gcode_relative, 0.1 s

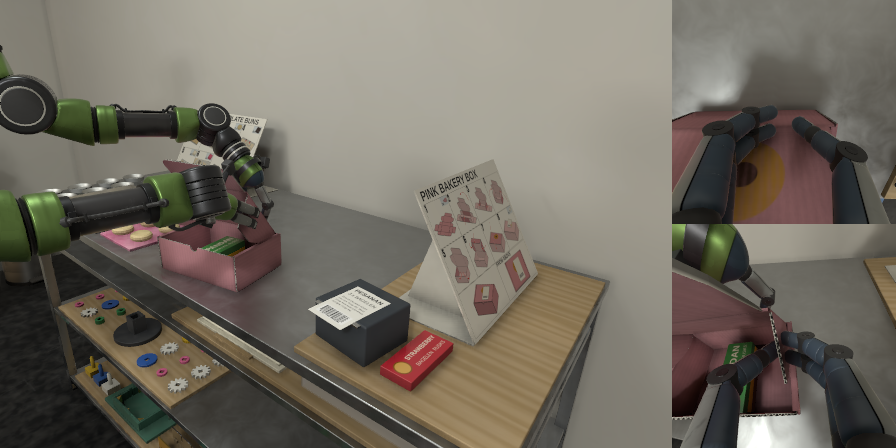R 614 -69 152, 79 32 -52, 35 -94 -4, 0, tips 0 -9 144, 12 4 144, -12 6 143. L 693 27 106, 19 -4 -98, 25 -96 8, 16, tips 0 17 145, 12 -15 146, -12 -16 146. Base. Camera 190 -832 463, 62 70 -35, 76 -65 2

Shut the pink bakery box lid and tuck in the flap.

T1 G91 G1 X0.6 Y0.2 Z1.0 A-0.2 B0.4 C0.0 S0.0
T2 G91 G1 X0.1 Y0.0 Z-0.4 A0.0 B0.0 C0.0 S15.8
